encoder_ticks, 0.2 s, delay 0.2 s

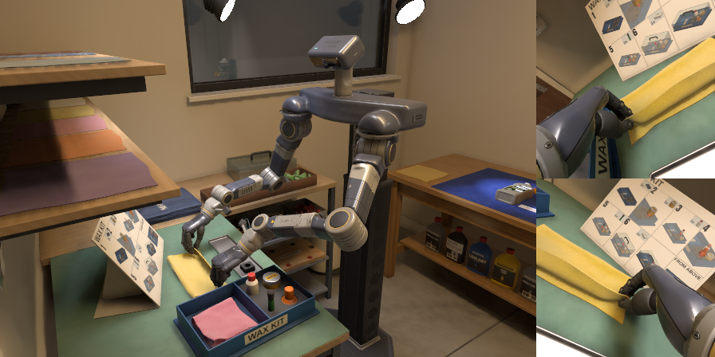R joints 71 29 -86 89 20 -40 21, 557 -223 829, 24 13 -96, 97 1 24, 0, tips 14 40 125, 24 50 125, 7 52 127, -10 43 56, -22 42 51. L joints 24 59 -107 83 5 -55 92, 559 18 829, 23 -9 -97, -97 7 -24, 0, tips 16 -40 124, 25 -50 126, 6 -48 125, -10 -43 56, -22 -42 51. Torso joints 617. Base. Camera 955 988 1576, -49 -80 -35, -85 53 -3
2852,2383,1071,3065,2277,1588,2285,0,14,40,125,24,50,125,7,52,127,-10,43,56,-22,42,51,2322,2721,827,2990,2102,1418,3097,0,16,-40,124,25,-50,126,6,-48,125,-10,-43,56,-22,-42,51,617,0,0,2048

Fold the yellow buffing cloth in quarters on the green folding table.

2855,2378,1067,3058,2274,1595,2283,0,16,58,119,21,41,122,6,42,122,-11,42,56,-21,41,52,2320,2717,818,2982,2087,1425,3113,0,17,-56,118,21,-40,121,6,-42,121,-10,-43,56,-21,-42,51,617,0,0,2048
